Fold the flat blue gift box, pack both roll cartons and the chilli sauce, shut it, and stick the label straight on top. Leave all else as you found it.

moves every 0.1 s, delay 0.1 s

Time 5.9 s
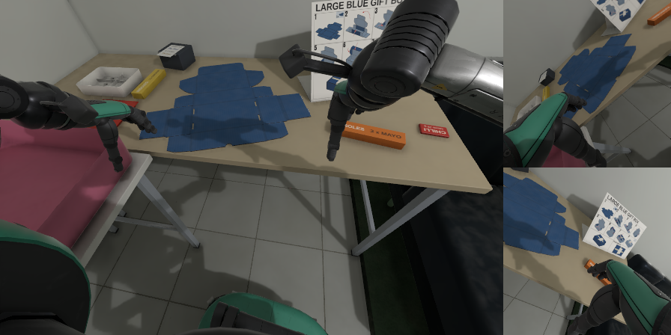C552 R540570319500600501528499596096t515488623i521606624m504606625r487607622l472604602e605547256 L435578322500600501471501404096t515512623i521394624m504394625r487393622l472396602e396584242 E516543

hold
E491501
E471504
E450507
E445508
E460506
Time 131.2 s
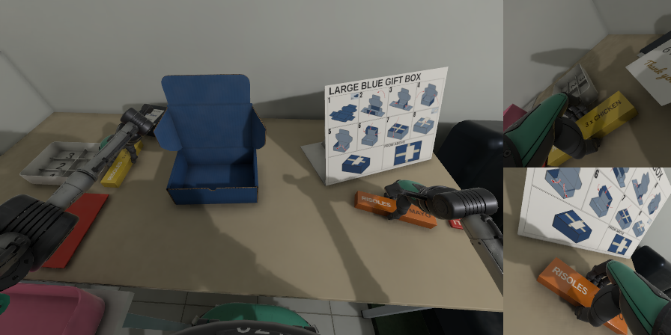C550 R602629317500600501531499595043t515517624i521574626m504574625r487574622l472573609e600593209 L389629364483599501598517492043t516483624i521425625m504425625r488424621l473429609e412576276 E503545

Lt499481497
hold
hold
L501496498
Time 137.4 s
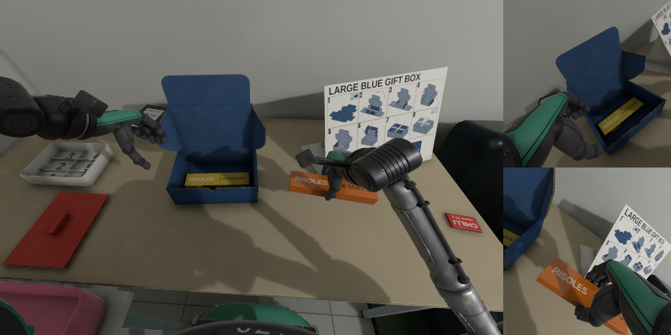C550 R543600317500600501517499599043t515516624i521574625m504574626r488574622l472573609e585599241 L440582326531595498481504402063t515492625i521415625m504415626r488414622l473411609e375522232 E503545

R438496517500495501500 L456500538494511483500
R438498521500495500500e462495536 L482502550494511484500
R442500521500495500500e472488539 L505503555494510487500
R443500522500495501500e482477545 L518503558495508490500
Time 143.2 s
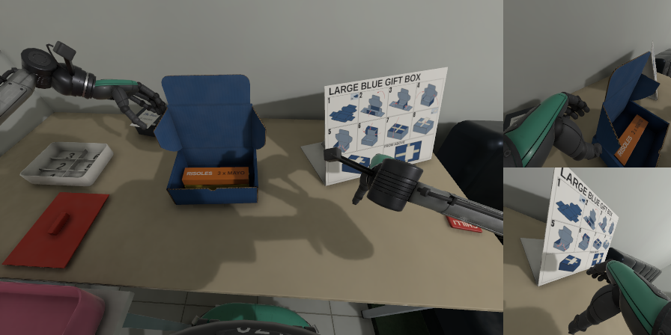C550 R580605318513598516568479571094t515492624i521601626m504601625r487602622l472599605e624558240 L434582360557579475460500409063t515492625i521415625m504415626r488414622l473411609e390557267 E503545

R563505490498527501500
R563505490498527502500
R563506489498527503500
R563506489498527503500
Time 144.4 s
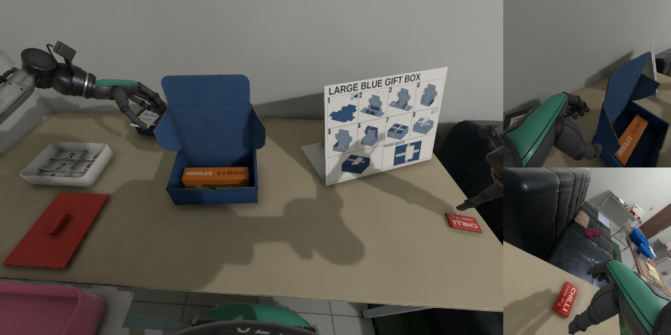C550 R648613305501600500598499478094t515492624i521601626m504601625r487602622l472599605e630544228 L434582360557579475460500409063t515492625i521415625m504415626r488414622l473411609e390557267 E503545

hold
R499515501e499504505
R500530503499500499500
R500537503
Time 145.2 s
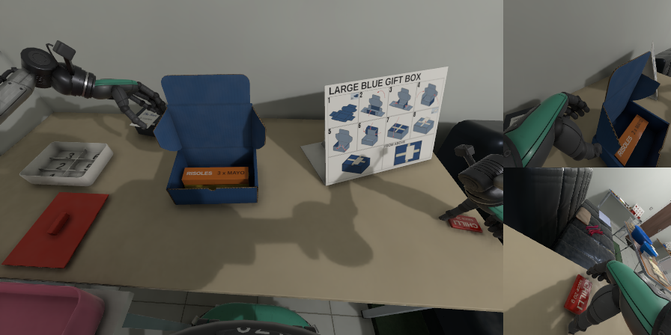C550 R648630306502600499598498478094t515492624i521601626m504601625r487602622l472599605e628552232 L434582360557579475460500409063t515492625i521415625m504415626r488414622l473411609e390557267 E503545

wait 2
R500501500
Rt500502500i500498500m500497500r500497500l500497501
Rt500504500i500496500m500494500r500495500l500495502
Rr500495500l500495502
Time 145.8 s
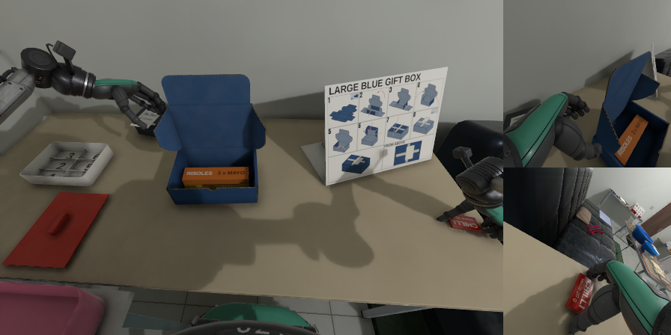C550 R648631306502600499598498478092t515493624i521599626m504600625r487600622l473597606e628552232 L434582360557579475460500409063t515492625i521415625m504415626r488414622l473411609e390557267 E503545

Rt500506500i500497499m500494500r500495500l499494502
Rt500507500i500497499m500495500r500495500l499494501
Rt500507501i500496500m500495501r500495500l499496500
Rt500508501i500494500m500495500r500495500l499500499
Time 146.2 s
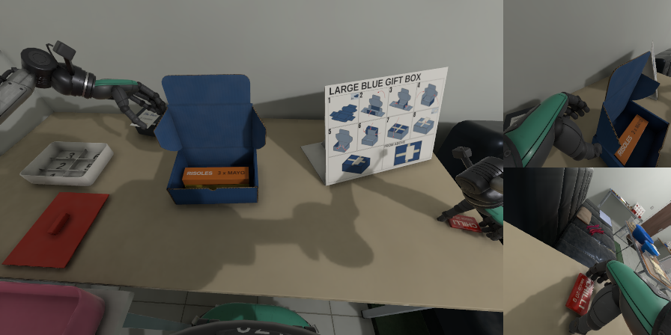C550 R648630306502600499598498478084t515495624i521595625m504593625r487594622l473585610e628552232 L434582360557579475460500409063t515492625i521415625m504415626r487414622l473411609e390557268 E503545

Rt500508501i500494500m500495500r500495500l499502498
Ri500495500m500495500r500495500
Ri500494500m500495500r500495500
Rt500507500i500494500m500495500r500495500l500498499
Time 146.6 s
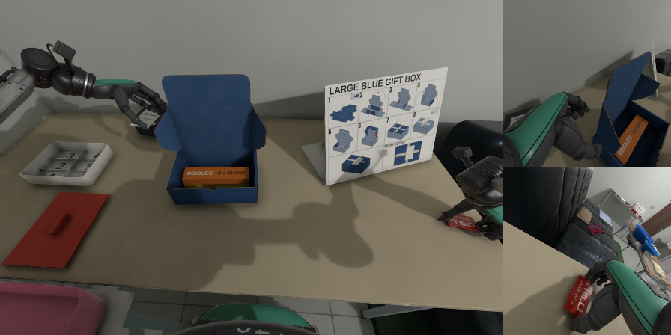C550 R648630306502600500598498478075t515498624i521588625m504587625r487588621l473584609e628552232 L434582360557579475460500409063t515492625i521415625m504415626r487414622l473411609e390557268 E503545

Ri500495500m500495500r500495500l500494500
Rt500505501i500499500m500500499r500495500l500498500
Rt501509501i500497500m500499500
Rt501514501i500495500m500498499
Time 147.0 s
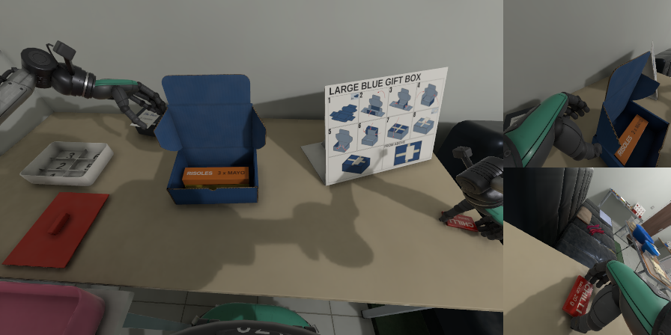C550 R648630306502600500598498478073t515498624i521586625m504585625r488582621l473581609e628552232 L434582360557579475460500409063t515492625i521415625m504415626r487414622l473411609e390557268 E503545

Rm500497500
Rt501515501i500494500m500497500r500499500l500499500
hold
Rm500496500
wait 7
R498491500
R492480501
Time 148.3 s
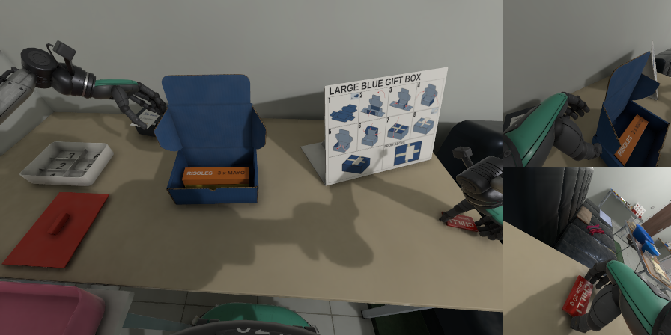C550 R648630306502600499598498478071t515499624i521585625m504585625r488580622l473582609e628551232 L434582360557579475460500409063t515492625i521415625m504415626r487414622l473411609e390557268 E503545

R480471504500497499500
R467470507500493498500
R455476510500483497500
R447484512500474495500
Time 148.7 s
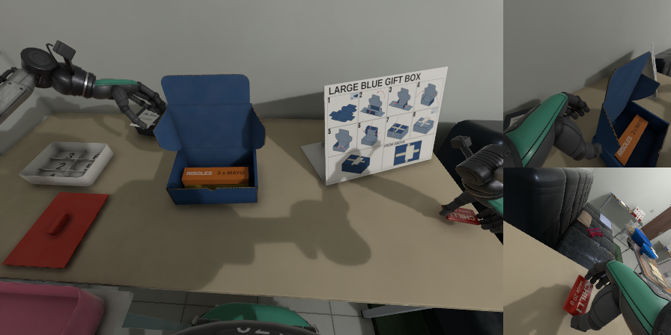C550 R638619308504600500599496485071t515500624i521586625m504585626r488580622l473582609e629549232 L434582360557579475460500409063t515492625i521415625m504415626r488414622l473411609e390557268 E503545

R442489513500470495500
R440490513501469495500
R439490512501469496500
R437491511501470497500
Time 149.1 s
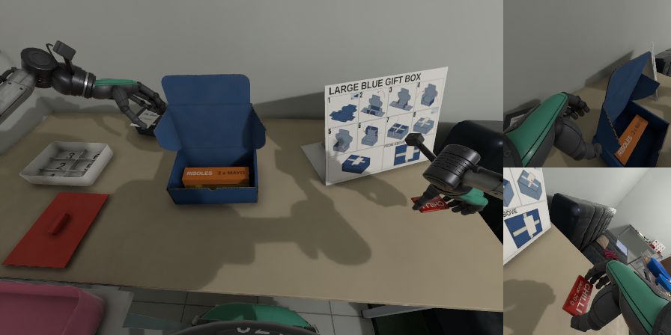C550 R615614314512599504595488528071t515500624i521586625m504585626r488580622l473582609e628552233 L434582360557579475460500409063t515492625i521415625m504415626r487414622l473411609e390557267 E503545

R437491510502472498500e495510512
R438490509502473498500
R438490509502473498500
R438491509502474499500
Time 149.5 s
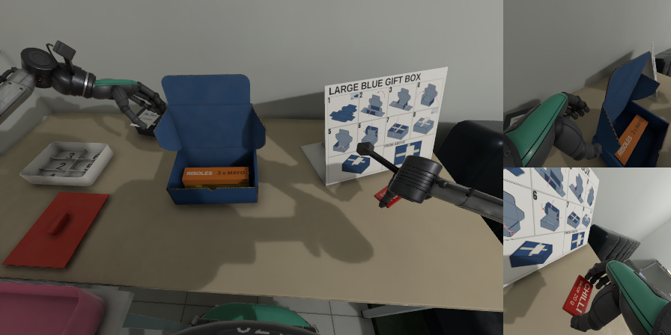C550 R589610318513598511576483562071t515500624i521586625m504585626r488580622l473582609e625557239 L434582360557579475460500409063t515492625i521415625m504415626r487414622l473411609e390557267 E503545

R438491508501475499500
R438491508501476500500
R437492507501478500500t499513501i500493500e481517526
R437493505500480500500e477516529
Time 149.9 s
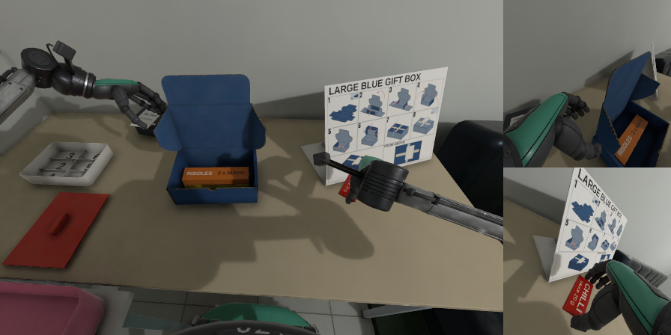C550 R563606321510598517549480585071t515500624i521586625m504585626r488580622l473582609e618565249 L434582360557579475460500409063t515492625i521415625m504415626r487414622l473411609e390557267 E503545

R437494504500481500500e473516531
R437495503499483501500e470517531
R437495503499485501500e466515531
R437495503499485501500e462513530
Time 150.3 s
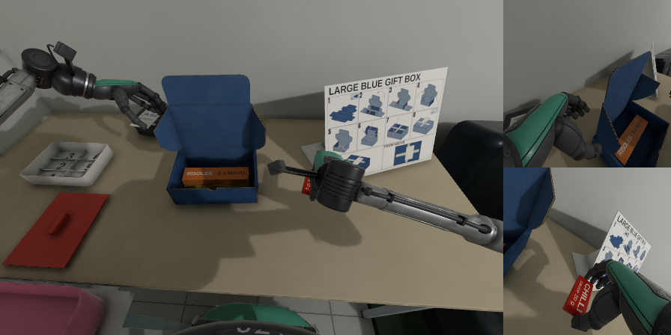C550 R536604323506598518526481595071t514500624i521586625m504586626r488580622l473582609e605572262 L434582360557579475460500409063t515492625i521415625m504415626r487414622l473411609e390557267 E503545

R437495503498486501500e460510529
R437496505497487501500t501513500e457508528
R438496511497489501500e454503528
R440497518496491501500e451500526
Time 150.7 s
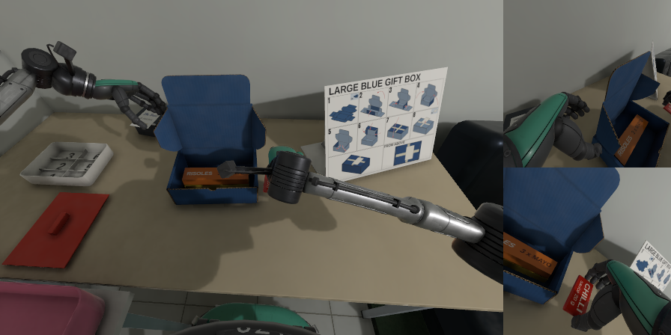C550 R510603325502599516507484598071t514500624i521586625m504586626r488580622l473582609e587575274 L434582360556579475460500409063t515492625i521415625m504415626r487414622l473411609e390557268 E503545

R442497525495494501500e448496524
R444497531493496501500e445492522
R445497534493497501500e443487518
R450498532494498501500e446485513
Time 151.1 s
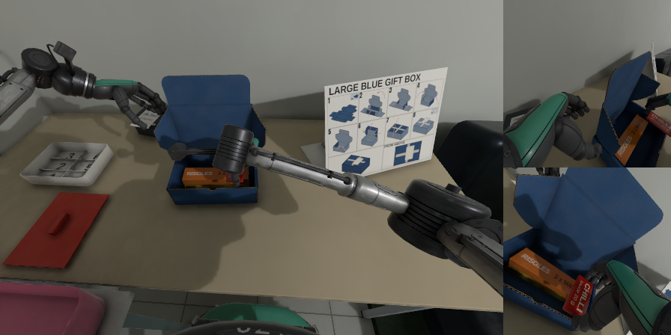C550 R486601335501600507499493600070t514500624i521586625m504586626r488580622l473582609e563572283 L434582360556579475460500409063t515492625i521415625m504415626r488414622l473411609e390557267 E503545

R468498520497499501500
hold
R501499501
R502499500500500501500t502512501
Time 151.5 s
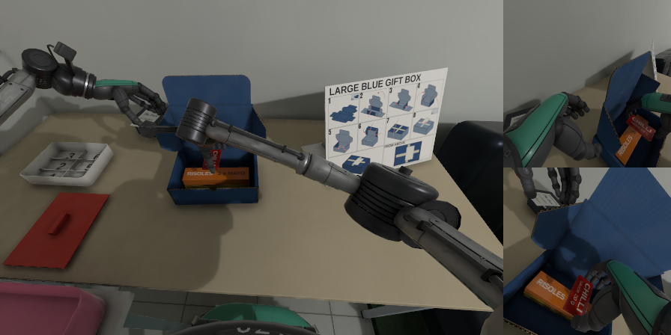C550 R475601342501600502497498600070t514500624i521586625m504586626r488580622l473582609e555569285 L434582360557579475460500409063t515492625i521415625m504415626r488414622l473411609e391557267 E503545

R501500501500500501500
hold
R500502500
R500515499
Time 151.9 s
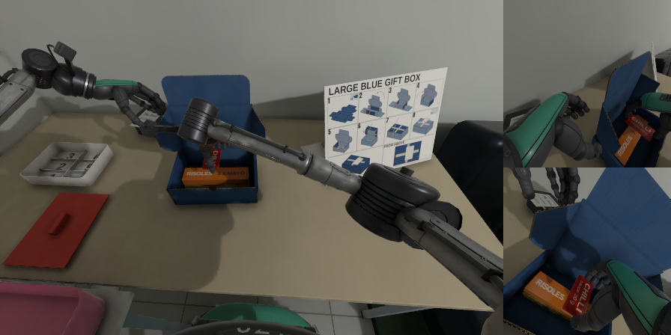C550 R475601342500600503497497600071t516500624i521586625m504586626r488580622l473582609e555569285 L434582360557579475460500409063t515492625i521415625m504415626r487414622l473411609e390557267 E503545

R500529499
R500534499
R500530499
R500523500t499513501
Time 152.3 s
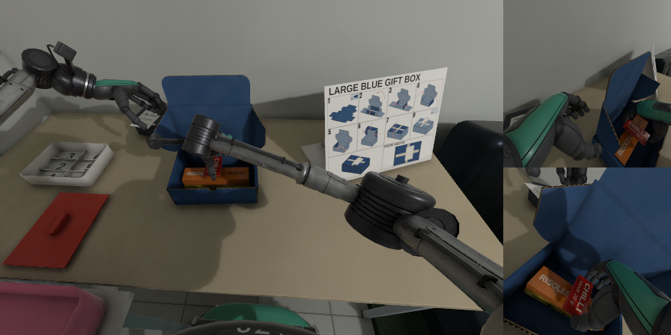C550 R475612342500600502497498600071t516500624i521586625m504586626r488580622l473582609e554574282 L434582360557579475460500409063t515492625i521415625m504415626r487414622l473411609e390557267 E503545

R500516500
R500507500
R501504499
hold
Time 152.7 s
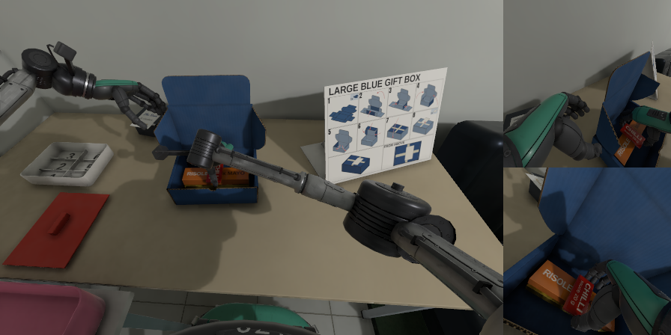C550 R474617342500600503497497600071t515500624i521586625m504586625r488580622l473582609e554575282 L434582360557579475460500409063t515492625i521415625m504415626r488414622l473411609e390557268 E503545

hold
R500500500500500500500
hold
hold
hold
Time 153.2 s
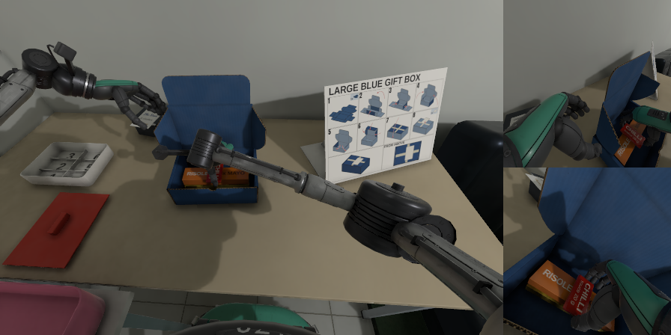C550 R475617342500600503497497600071t514500624i521586625m504586625r488580622l473582609e554575282 L434582360557579475460500409063t515492625i521415625m504415626r488414622l473411609e390557268 E503545

R500500500
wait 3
Rt500509501i499495500m500497500 Lt500498500i500503500m500503500r500503500l500501500
Rt500503500i500498500m500499500 Lt500497500i500505500m500505500r500505500l500503500
Rt500499500i500501500m500501500r500501500l500501500
Rt500499500i500502500m500502500r500502500l500502500 Lt500497500l499503500
Rt500498500i500502500m500502500r500503500l500503500 Lt500497500l499503500
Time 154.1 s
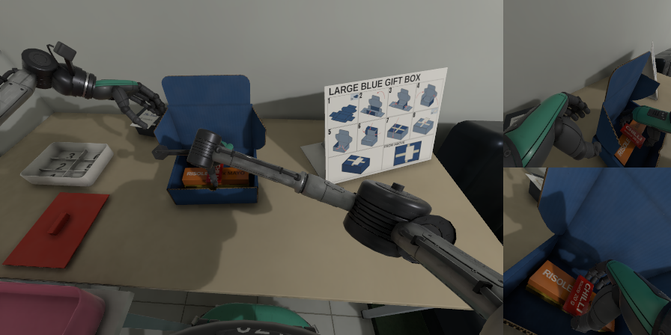C550 R475617342500600503497497600074t514498624i521587625m504587626r488581622l473583609e554575282 L434582360557579475460500409055t515489625i521419625m504419626r488419622l473415610e390557268 E503545

Rt500498500i500503500m500503500r500503500l500503500 Lt500498500i500502500m500501500
Rt500496500i500507500m500507500r500507500l500507500 Lt500492499i500505499m500503499
Rt500498500i500508500m500508500r500512500l500508499 Lt500499500i500501500m500501500
Rt501500500r500513500l500508498 Li500499500m500499500
Rt501503500i500502500l500507497
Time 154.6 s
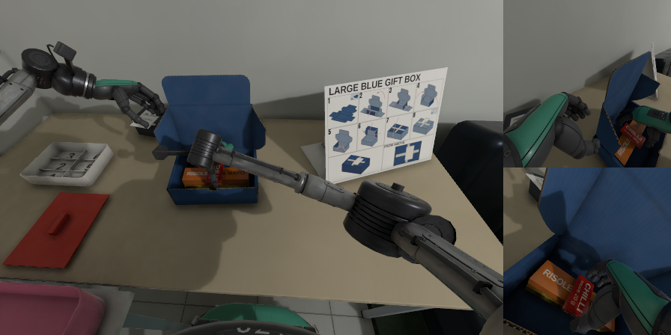C550 R475617342500600503497497600085t514495624i521595625m504594626r487591622l473591608e554575282 L434582360557579475460500409048t515484625i521422625m504421625r488419622l472417610e390557267 E503545

hold
Rl499505498 Li500499500
R500494500
R501476499501500500500
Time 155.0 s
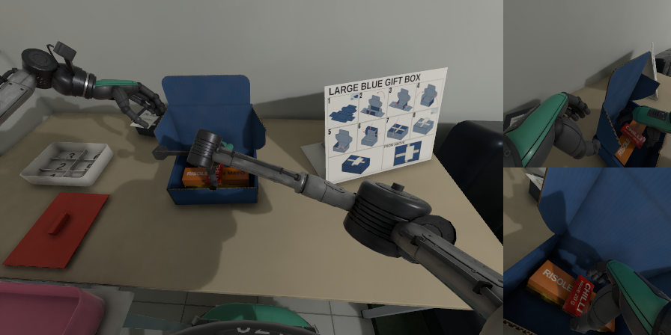C550 R475617342500600503497497600083t515498624i521596625m504596626r487597622l473596607e554575282 L434582360557579475460500409052t515486625i521420625m504420625r488419622l472417610e390557267 E503545

R503456497504499500500
R508443492512497500500
R513439488519495501500e528488506
R514439488525494502500e533487505
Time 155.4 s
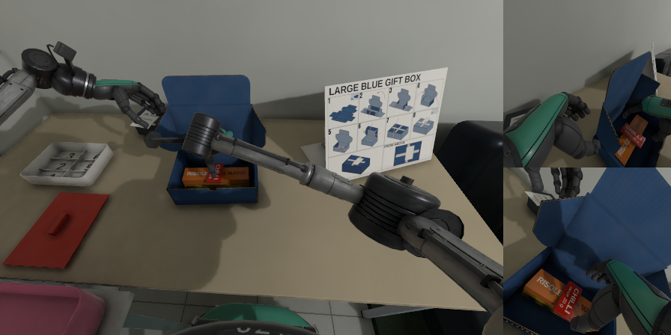C550 R477598340499599514495486599083t515498624i521596625m504596626r487597622l472596606e561571284 L434582360557579475460500409052t515486625i521420625m504420625r488419622l472417610e390557267 E503545

R513441492529494502500e530487504
R507446503531495503500e523488503
R500451515532496504500e515488503
R495456524533497504500e509489503
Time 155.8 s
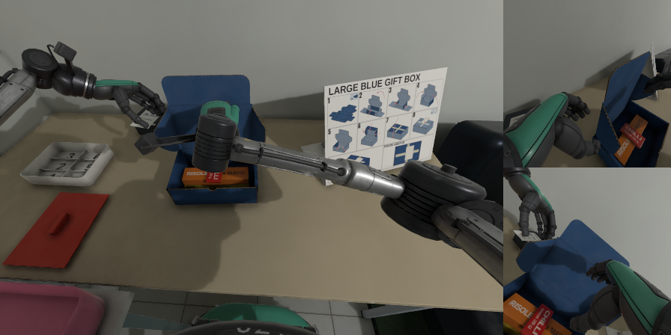C550 R480574341493585553489447584083t515498624i521596625m504596626r487597622l472596606e571566286 L434582360557579475460500409052t515486625i521420625m504420625r488419622l472417610e390557268 E503545

R494462531531497504500e504491504
R495475541524498503500e499493504
R497489549516499502500e494494504
R498499552509500502500e490495504
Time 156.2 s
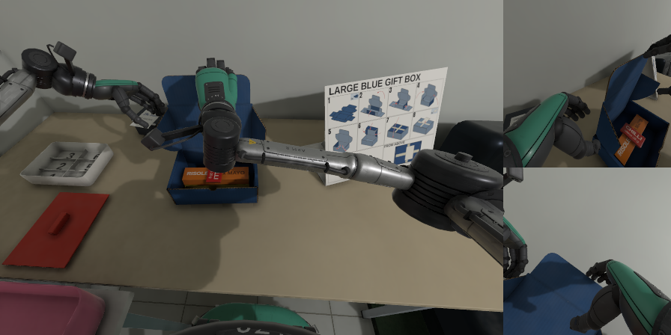C550 R478560356487559580490419558083t515498624i521596625m504596626r487597622l472596606e570562287 L434582360557579475460500409052t515486625i521420625m504420625r488419622l472417610e390557268 E503545

R499507545506500501500e489498503
R499517524e493505499
R500523502e499510495
R501521485e505511494
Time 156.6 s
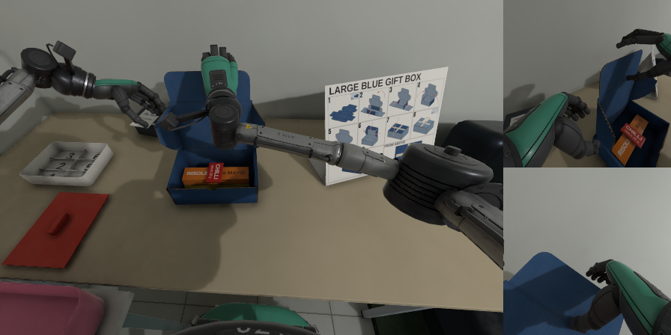C550 R478563370487553584491415552083t515498624i521596625m504596626r487597622l472596606e568563287 L434582360557579475460500409052t515486625i521420625m504420625r488419622l472417610e390557267 E503545

R501512477
R500509473
R501510474
R501514476l500497502
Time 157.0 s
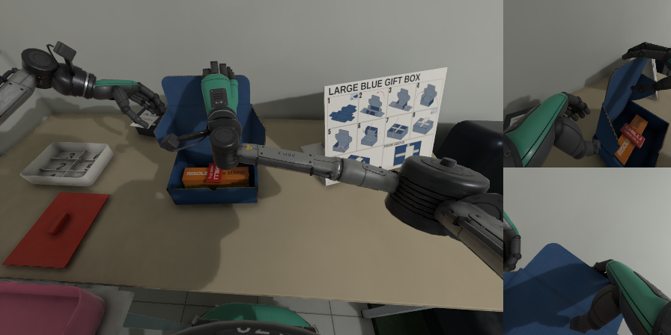C550 R478567360487552585491414551084t515498624i521597625m504596626r487597622l472600605e570567285 L434582360557579475460500409052t515486625i521420625m504420625r488419622l472417610e390557268 E503545

R500519478l500495502e505509494
R500525480i500496501e504510493
R500533481l500492504e503513492
R501542483i500492502l499491505e503517490
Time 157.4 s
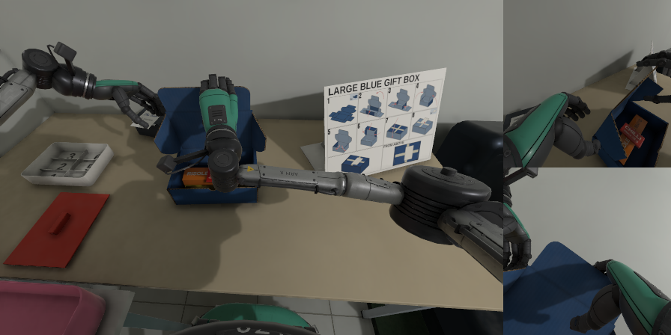C550 R478571351487551585491414550086t515498624i521601624m504596626r487597622l473603603e572571284 L434582360557579475460500409052t515486625i521420625m504420625r488419622l472417610e390558269 E503545

R501545485496499500500i501491502l499490505e503518489
R503532482489500500500l499493503e505511491
R506524478480500498500r500499500l500498501
R506517487479500497500i500492501m500495500l500503499
